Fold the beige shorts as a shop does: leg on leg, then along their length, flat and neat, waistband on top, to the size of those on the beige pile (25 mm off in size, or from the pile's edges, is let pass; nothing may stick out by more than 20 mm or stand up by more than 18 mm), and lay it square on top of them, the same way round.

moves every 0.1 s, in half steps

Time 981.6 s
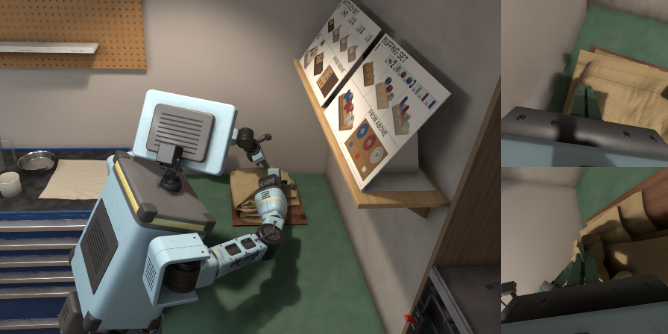C534 R543781640526550583504585448004e522758518 L529787672548584526525516404002e427740658

R525518504495508513500 L520518501500498503500e523498493
R522516504497510511500e489490515 L517516504500498503500
R520514504497508508500 L515512502
R513508502497504506500 L508508500501500501500
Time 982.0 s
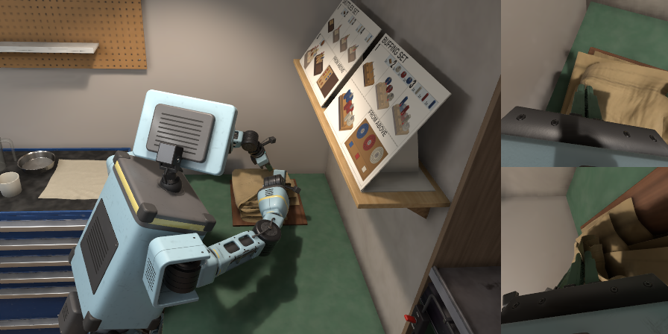C534 R548785641527554580494584446004e520757521 L533790673546584527525516405002e431740657

L503504500
hold
hold
hold
hold
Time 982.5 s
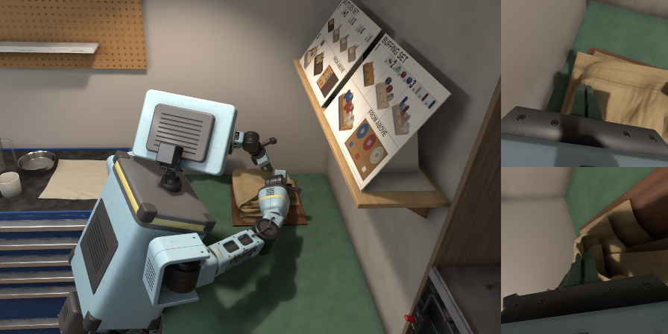C534 R548786641527555579493583445004e520756522 L534791673546585527525517405002e432740656

R497496503501500499500 L500496503501498501500
R497490506504500496500 L497490506504498502500
R497488508507500496500 L495488507506496500500
R495488510507500496500 L495488510506496500500
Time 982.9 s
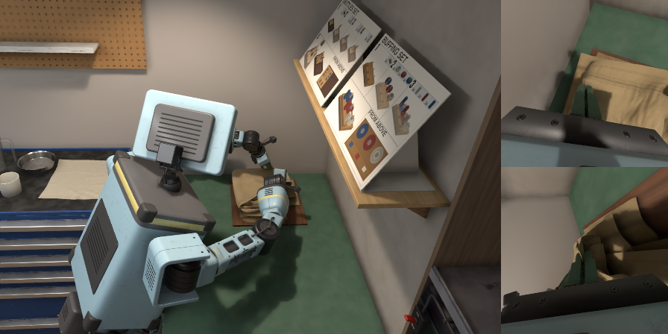C534 R548784642528551581495585448004e520757522 L533789674545584530527520406002e432740656

R495488513507500496500 L495490513508494500500
R496490514509500495500 L494492514510494502500
R498494515509502495500 L495494515513494502500
R496498517510502496500 L499496517513494502500
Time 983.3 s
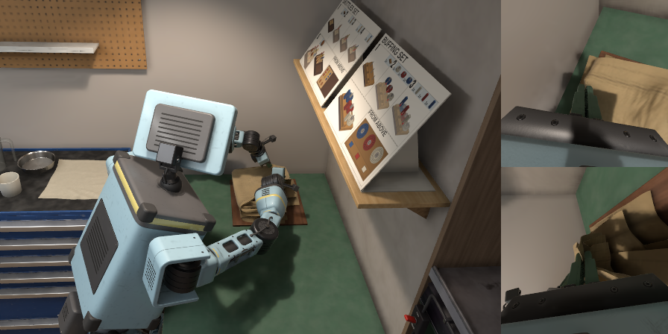C534 R547782646530545584498588453004e518757523 L532787677542582539530528409002e432739656

R496500520512502495500 L498502518513492502500
R498502521512502495500 L498508521513492502500
R499504517509502498500 L498510515511494501500
R501506510507502499500 L499510511508494500500
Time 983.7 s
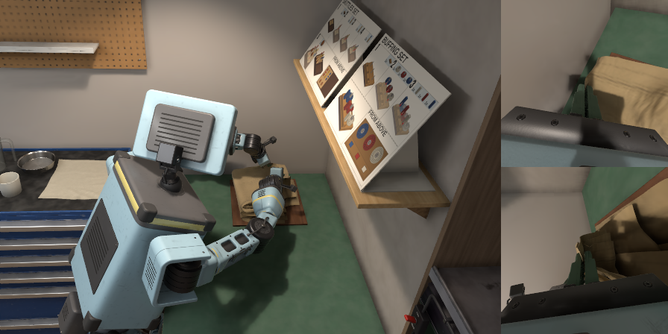C534 R546783650532538587500591460004e514759526 L531789681539579548535536413002e434739656

R503508506504502502500 L503510506506496500500
R504510504500502503500 L504512502503498503500
R504510502498502504500 L503512503
R503510500500502506500 L503512503501500501500
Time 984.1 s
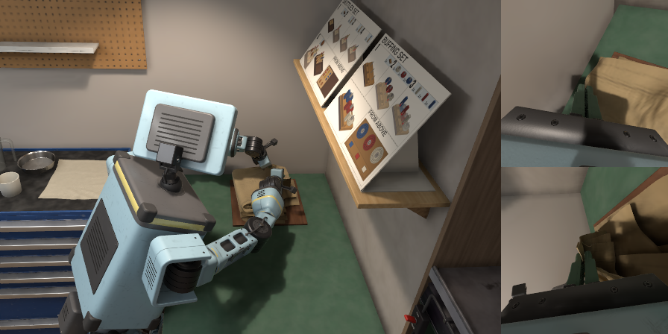C534 R547785650533539586497592460004e513760527 L532791682537578550536538415002e436740655

R503508500 L503508500501500501500
R501502501
hold
hold
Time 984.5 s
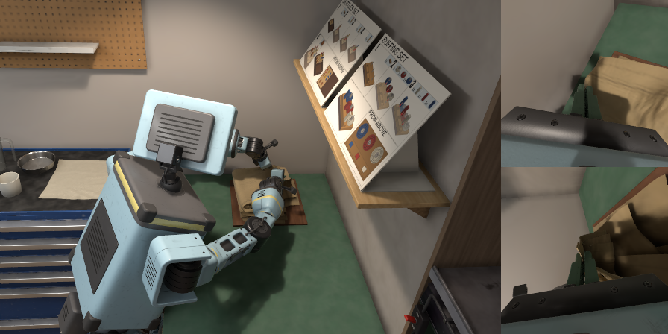C534 R547785650532539586496592460004e512760528 L532792682536578550535538415002e436741655

hold
R494492500500498497500 L496492501
R489484497497496494500 L492482500500500497500
R483480496499496493500 L487476498
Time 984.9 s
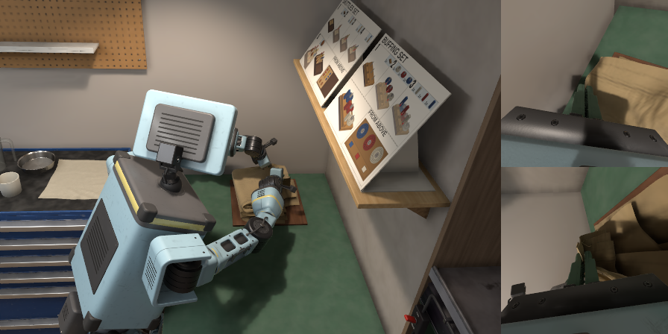C534 R546783650532539586499591459004e513760527 L531790682537578550536538415002e435740655

R479476498499494493500 L483474496500500497500
R476474497499494490500 L482470498502500496500
R475472496498494489500 L479468498
R472474496499494487500e515490489 L476470497500500497500e473482509
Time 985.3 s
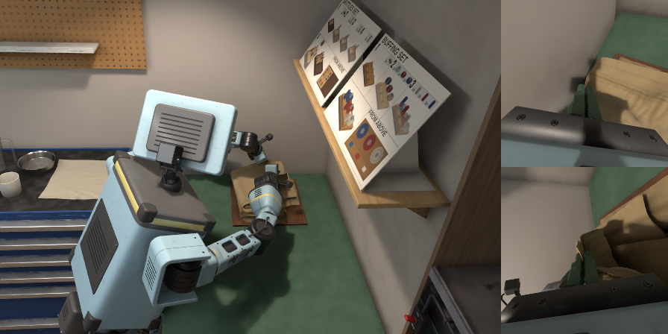C534 R540777649531538587508591458004e516759524 L527783681539577551537538415002e430738657

R471474494499494487500 L475472496
R469476493499492487500 L475472496
R468476494499492487500 L473474497501500499500
R472480496501494489500 L473476497
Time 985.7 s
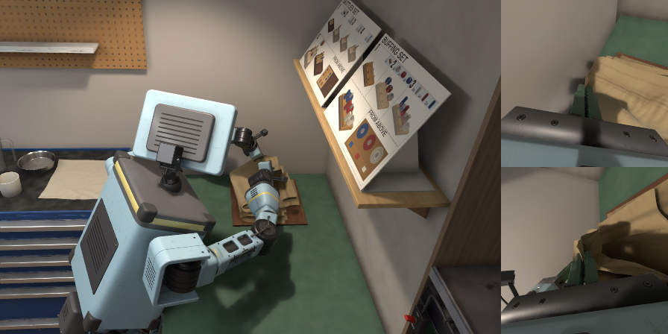C534 R534772648530535589519589458004e519758522 L521777680540576551537538415002e424735659

R472482496501496489500 L476480497
R475486496500496492500 L480484496
R480488496500496492500 L483486499
R490494498 L490492498
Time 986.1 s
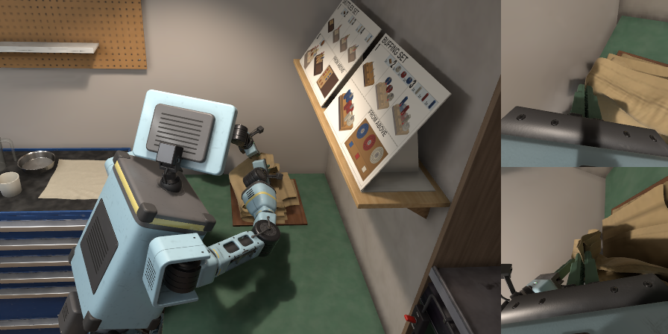C534 R529769647530533590526588459004e520758521 L517774680540576551537538415002e419734660

hold
hold
R500500500
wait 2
R506504500501500501500 L504504502
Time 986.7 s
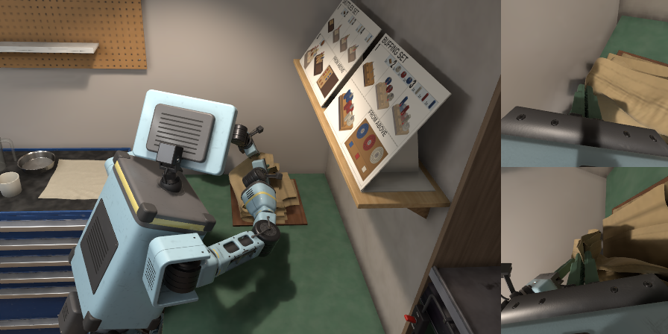C534 R529769647530533590526588459004e520758521 L517774679540576551537538415002e419734660

R511508503501502504500 L510508502
R517510504500504506500 L514512504
R517510504500504506500 L515512502
R517512504501502507500 L517514501
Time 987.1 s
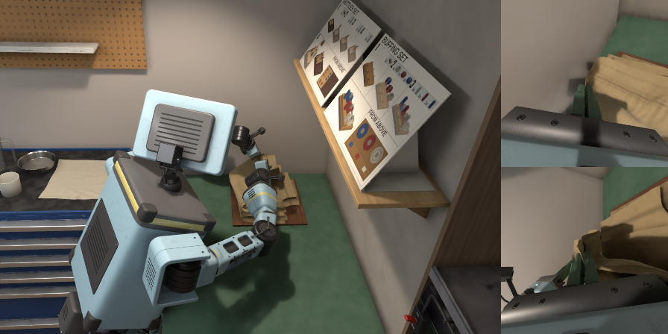C534 R532771648531534589522588459004e519758522 L519776680540576551537538415002e421735659

R518514502502502509500 L518516502499500501500
R522514504500504508500 L518518502
R524516505500506508500e495494507 L520518504
R524516505502506509500 L520518504
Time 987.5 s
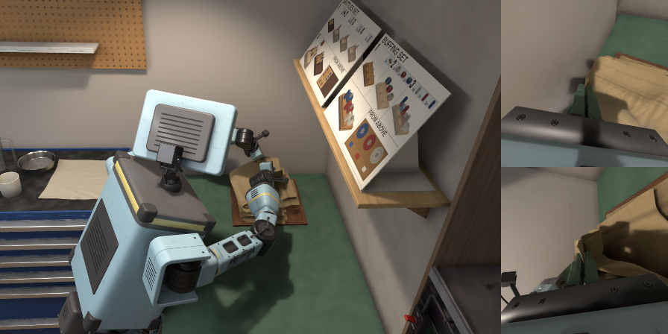C534 R537774649531535588514590459004e518758523 L524780681540577551537537415002e426736658

R525518504501506510500 L520520504e522500494
R527518503502504511500 L521520502500500503500
R527520503504506510500 L523520501
R528522501501508510500 L521526500499502501500
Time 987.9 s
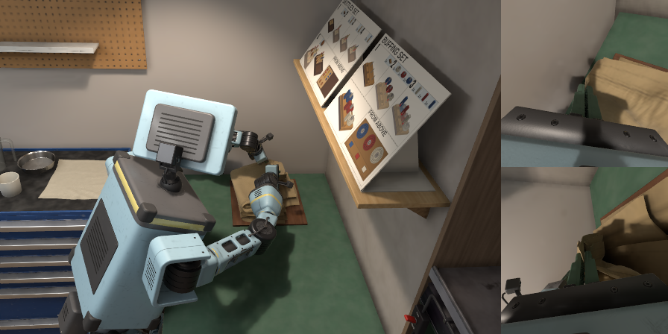C534 R542779649532536588506592460004e516759524 L528784681539577550536537415002e431737657

R527520503501506510500 L520524501496502501500
R525520501501506510500 L518522499494502500500
R523522498501506510500 L517522495493504501500
R520524492498504510500 L516524491491506502500
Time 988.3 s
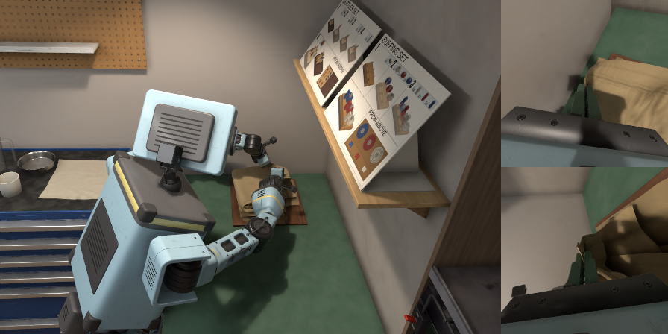C534 R548784649533538586497592460004e514760526 L532790681539580546534534412002e435739655

R517524490495504510500 L515522489489506502500
R518524487492504510500 L512522486487506501500
R515522487491502511500 L511520485487508501500
R513520485490502509500 L509518486489508502500
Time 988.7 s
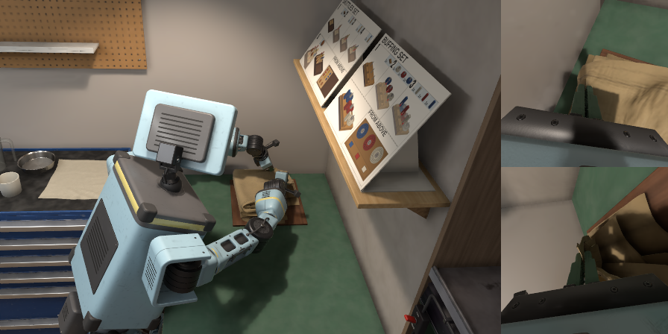C534 R551789647531545584489589456004e514760526 L535794678540584537529527408002e437742654

R511518485490504509500 L509514486490506501500
R509516486490504509500 L508512485490504501500
R509514486488502508500 L508510485492504500500
R508512488490502507500 L506510486492504500500
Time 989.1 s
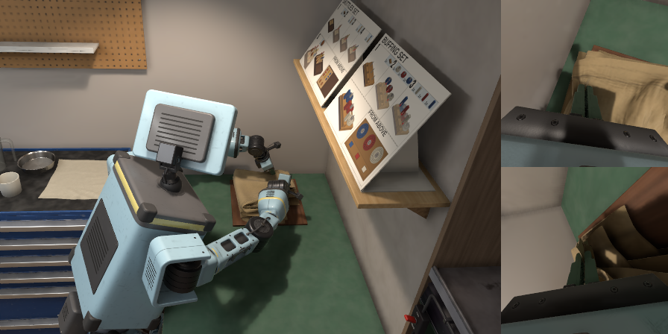C534 R553793644530553579482585450004e514759527 L537797675541586529526520405002e438743654

R503510489491502505500 L505508490494504500500
R502506493493502504500 L502504493497502500500
hold
hold
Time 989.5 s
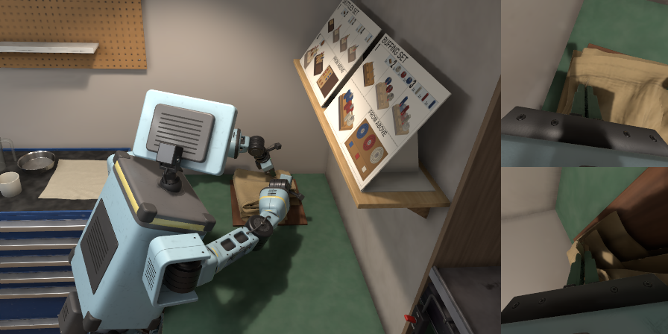C534 R554794642529558576480582446004e514758527 L537798673542587526524517404002e438744654

hold
L503500500500500500518
L501498501500500500528
L500496500
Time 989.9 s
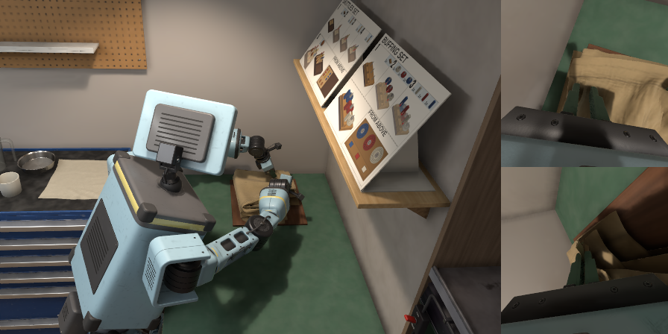C534 R554794642529558576480582446004e514758527 L537798674542587526524517404026e439744653

L499492499
L497482497497500503500
L496472498496500504500
L493464495497502506500
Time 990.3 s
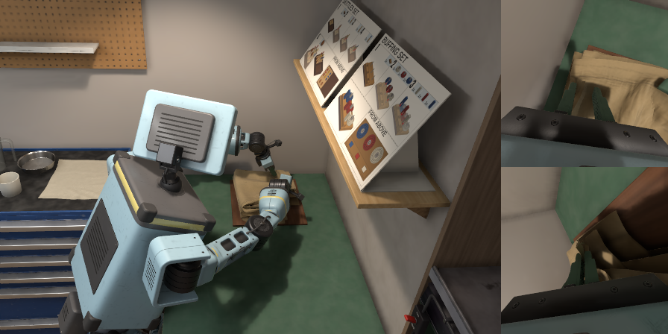C534 R554794642529558576480582446004e514758527 L537793673540588524524516404030e439742654

L489458494495502507500e496474501
L486454491495500507500e496470501
L484452488495500507500
L478452479494502508500
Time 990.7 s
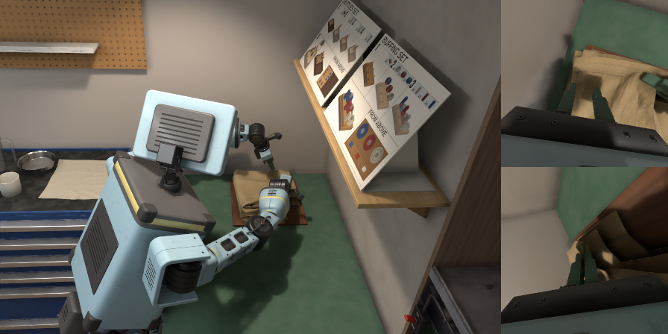C534 R554794642529558576480582446004e514758527 L534783670536591521522513403030e438737654

L473452476492502510500
L469452472492502510500
L466452469491502508500
L463454466492502510500
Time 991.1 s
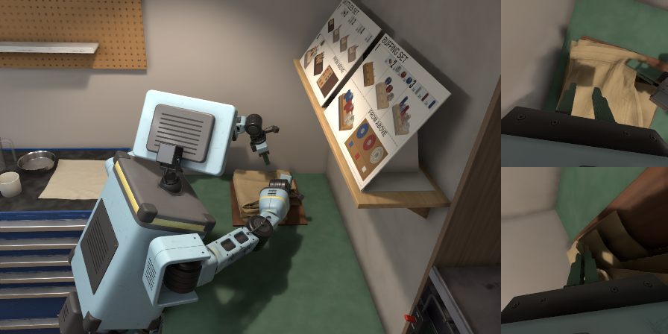C534 R554794642529558576480582446004e514758527 L527773664530594514519509402030e435732655

L462454464492502510500
L462456464492500510500
L463458468492500510500e484472501
L465460470494502508500e490476501
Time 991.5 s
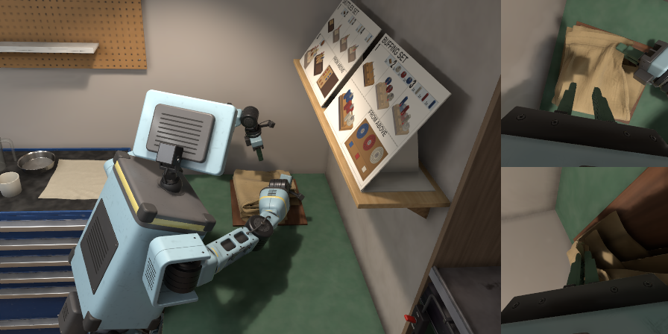C534 R554794642529558576480582446004e514758527 L519763656524597509518505402030e432727656

L467462473494502508500e487482501
L470468476493502507500
L473470479494502505500
L477472483495500507500
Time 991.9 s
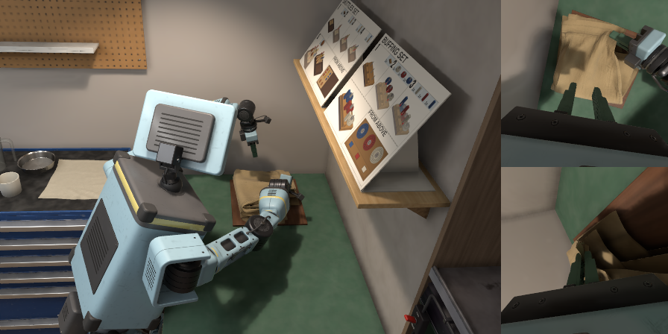C534 R554794642529558576480582446004e514758527 L512756651520598504516501401030e429724656

L481478485497500506500
L491488490
L497496497499500501500
hold
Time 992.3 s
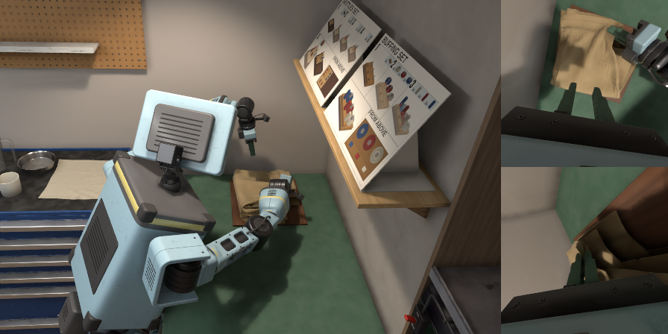C534 R554794642529558576480582446004e514758527 L510753650518598503516500401030e428723656

hold
hold
hold
R501496501500500500510 L500500500500500500540
R504494504500500500516 L500500500500500500540
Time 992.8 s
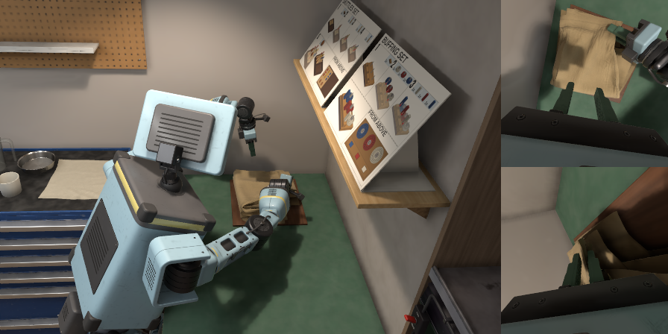C534 R554793642529558576480582446019e513757527 L510753650517598503516500401046e429723656

R503494506 L500500500500500500540
R501496501 L500500500500500500540
R505498490 L500500500500500500540
R507500478 L500500500500500500528
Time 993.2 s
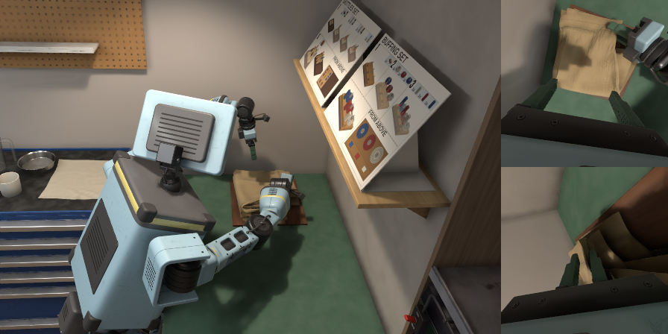C534 R555793642529558576480582446020e514757527 L510753650517598503516500401103e429723656

R509502468
R507500464
R506498459
R504496456e542506445
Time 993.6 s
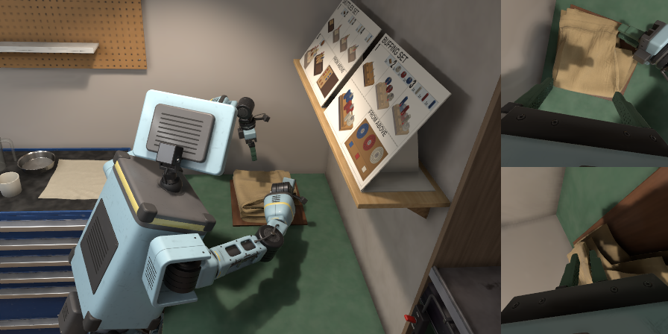C534 R556792633529558576480582446020e522760517 L510753650517598503516500401110e429723656

R501494453503496500500
R497490452507492499500
R493490447509490498500
R487490447509488498500
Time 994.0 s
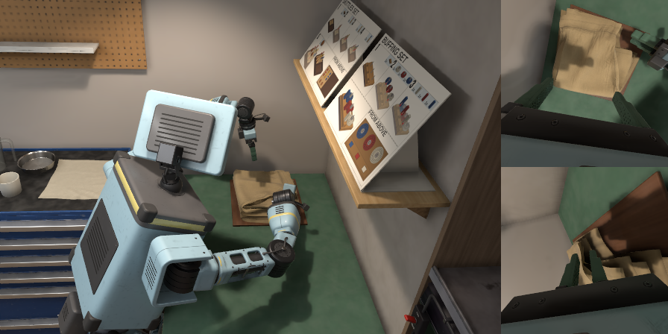C534 R555790622526553581484585449020e531763503 L510753650518598503516500401110e429723656

R484490447510486499500
R481488447510486499520
R479490447510488499500e519512432
R476492446510488496538e516510431
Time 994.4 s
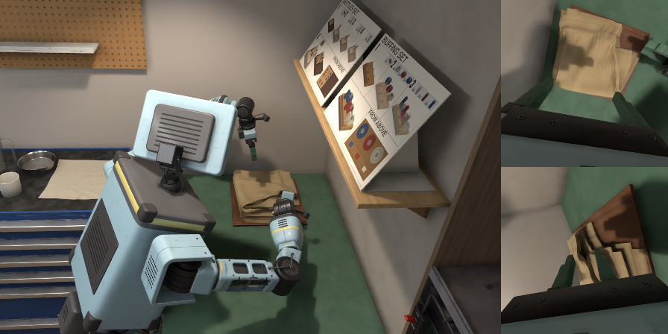C534 R551787611519546587490589455044e536766488 L510753650518598503516500401110e429723656

R474496448510488496500e510512434
R476498449510488499500
R475498452510488499500
R474502453509488498500
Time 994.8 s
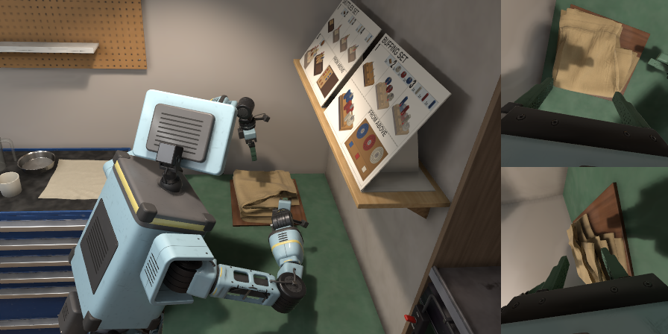C534 R546787599512539591496592461060e537769474 L510753650517598503516500401110e429723656

R475500458509488498500
R478502461509490498500
R479504465507490499500e501500456
R482502468507492499500e502496463
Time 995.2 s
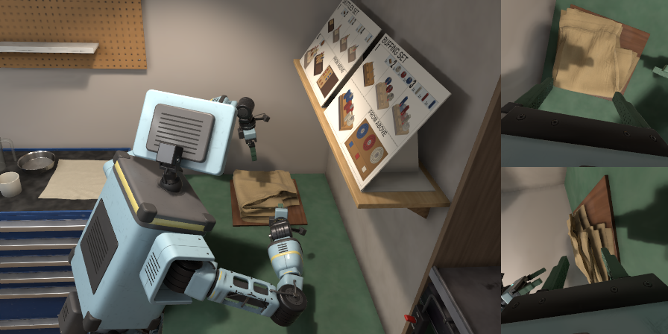C534 R541787591506534594500594466060e537771463 L510753650517598503516500401110e428723656

R483500472506494497500
R484502477504494499500
R492502485503496500500
R497502494
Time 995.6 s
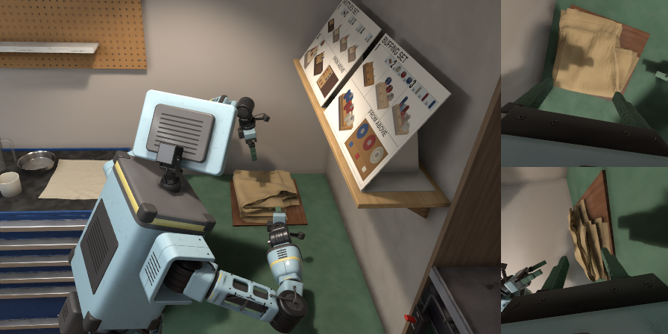C534 R538788587503531595502595469060e537771457 L510753650518598503516500401110e429723656

hold
hold
R508500512500502500490
R519500524500504500480
R525502531500506500500
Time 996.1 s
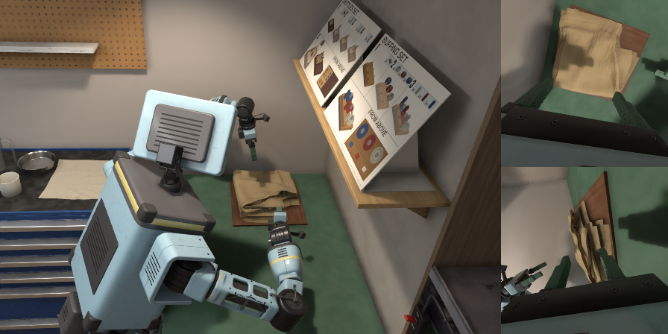C534 R540788589504531595501595469046e537771460 L510753650517598503516500401110e429723656

R529502535500508500484
R531502540501510501500e498504542
R533502545501510501500e498502548
R532502550499510501500
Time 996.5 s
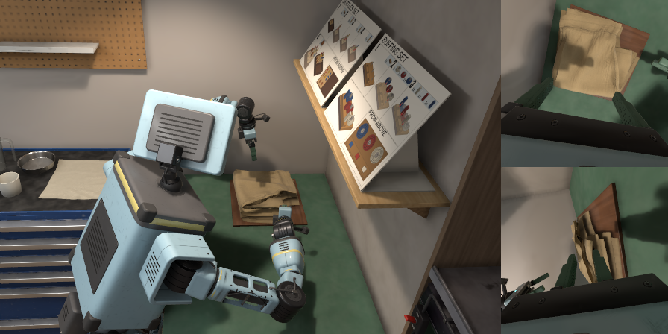C534 R547788598510530595499595470030e537772469 L510753650517598503516500401110e429723656

R530504551499510501500
R526504552501512501500 L500500500
R524508551501512501500
R520508546500510500500
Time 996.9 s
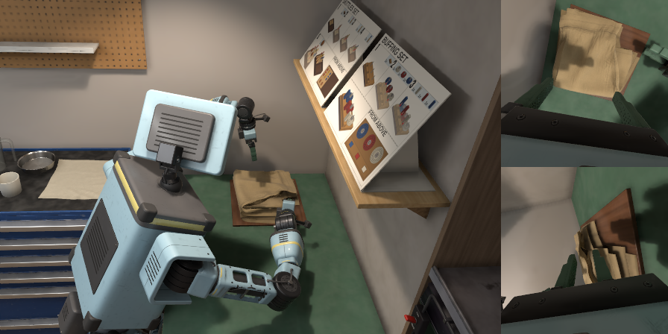C534 R552789608516531594495595470030e534775481 L510753650517598503516500401110e429723656

R518506543500508500500e488500549
R512506537500508500500e489498542
R511504530500506500500e488502535
R506504516e492504521
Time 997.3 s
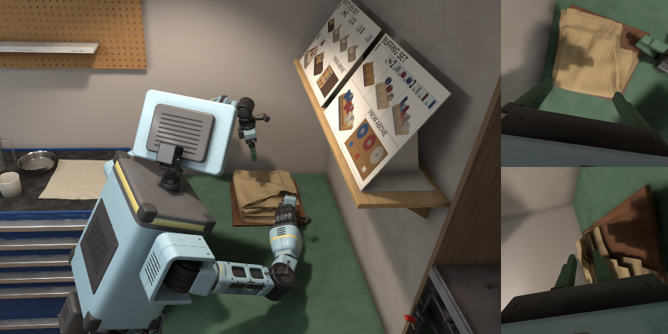C534 R556791617522531592493595470030e531775490 L510753650517598503516500401110e429723656

Re497502506
hold
R500500500
R500500503500500500515
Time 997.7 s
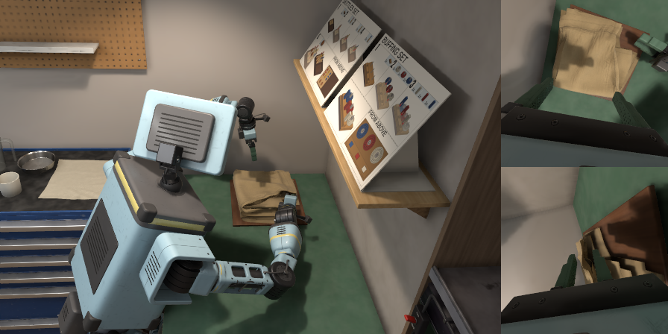C534 R556791618522531592493595470030e531775491 L510753650517598503516500401110e429723656

R498496507497500500500
R495490513496500501523
R493486522494498503500
R492486529493498501516
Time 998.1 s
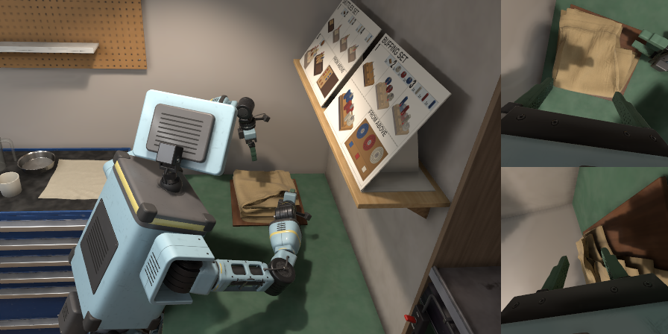C534 R555789621521534592492594467060e531773494 L510753650517598503516500401110e429723656

R493488534493498501500e498466537
R491490535493500501511e495466539
R496492534493500501500e491472541
R497496532494500503500e488478540
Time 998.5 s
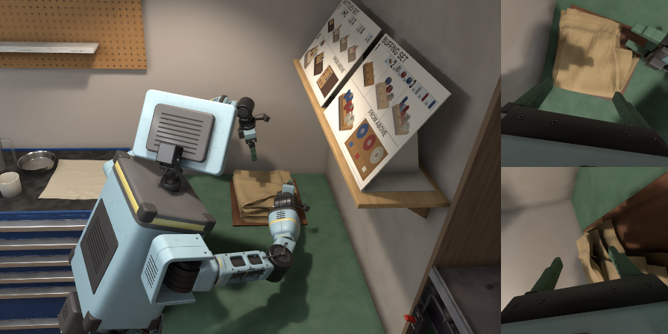C534 R554787628520539590492592462085e530766503 L510753650517598503516500401110e429723656

R500500530496502501500
R499504525496502501500
R498508521497502500500
R499506517497502500500
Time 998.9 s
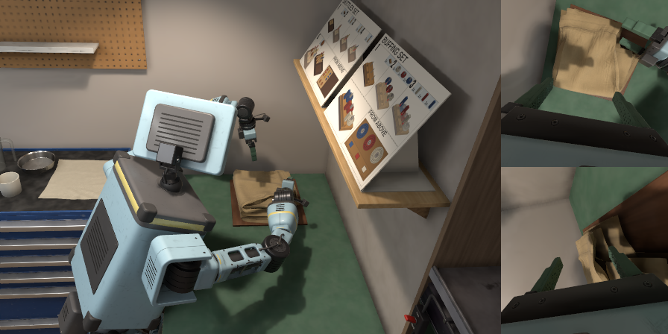C534 R553788634521542588490591459085e527764510 L510753650517598503516500401110e429723656

R498504510
R500500503
hold
hold
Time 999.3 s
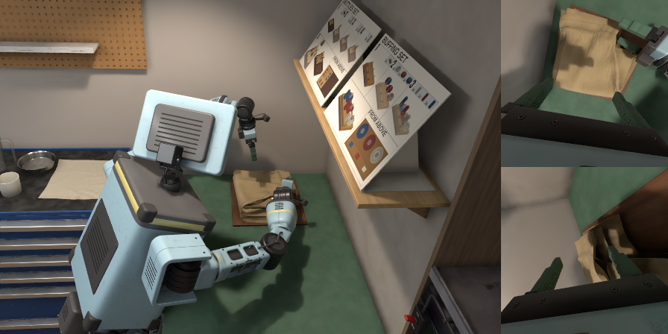C534 R553788635521543588490590459085e526763511 L510753650517598503516500401110e429723656

R501496507503502500510
R501490513506502497518
R499490517507500499500
R500492521509500498507
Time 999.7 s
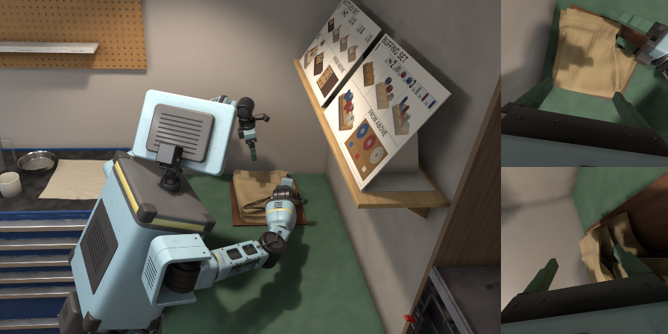C534 R554786638522539589490592462109e525763513 L510753650517598503516500401110e429723656

R502488523510502496500
R503490521511504498500
R503488521511504498500
R503490519509504498500
